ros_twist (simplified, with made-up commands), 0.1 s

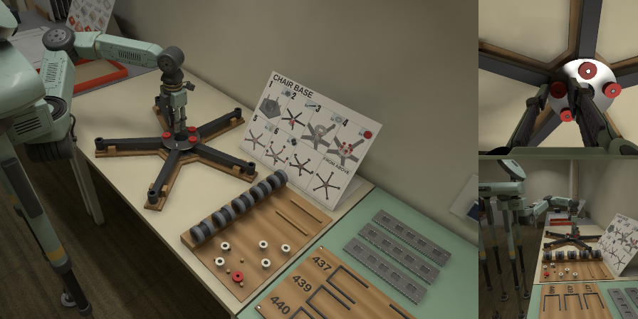R 631 -11 81, 0 0 -100, 0 -100 0, 34. Base. Camera 40 -884 828, 55 51 -66, 71 -70 6

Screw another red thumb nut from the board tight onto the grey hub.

twist: {linear: {x: 0.000, y: 0.000, z: 0.000}, angular: {x: 0.01, y: 0.00, z: 2.08}}
gripper: {position: 0.034}
cmd_vel: {linear: {x: 0.000, y: 0.000}, angular: {z: 0.00}}
